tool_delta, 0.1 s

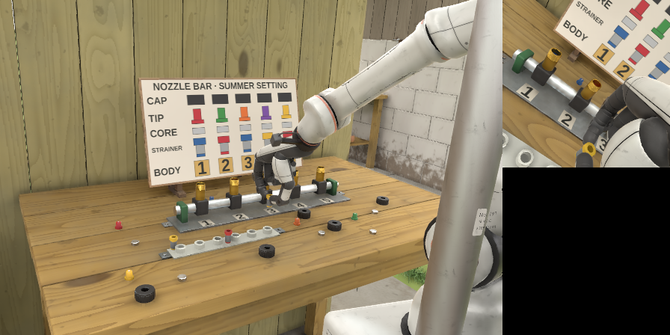R 66 391 1015, -4 100 5, -53 -6 84, 3, tips 24 48 154, 25 82 157, 9 64 89, -15 61 80, -31 60 72. Base. Camera 467, 1 29 96, 100 -5 0

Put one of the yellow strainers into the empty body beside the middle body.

R470521483499500497497t501506498i501495498m500500500r500500500l501500500 B500500500
